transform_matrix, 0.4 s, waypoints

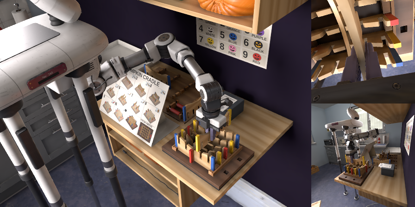R 403 -510 146, 0 0 -100, -7 -100 0, 8. Base. Camera -325 -1027 1034, 52 59 -62, 68 -72 -11
matrix: 0.998 -0.067 0.000 0.403 -0.067 -0.998 0.000 -0.510 0.000 0.000 -1.000 0.146; gripper: 0.008
base: 0.000 0.000 0.000

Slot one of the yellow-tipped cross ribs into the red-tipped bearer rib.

matrix: 0.998 -0.068 0.000 0.403 -0.068 -0.998 0.000 -0.510 0.000 0.000 -1.000 0.101; gripper: 0.000
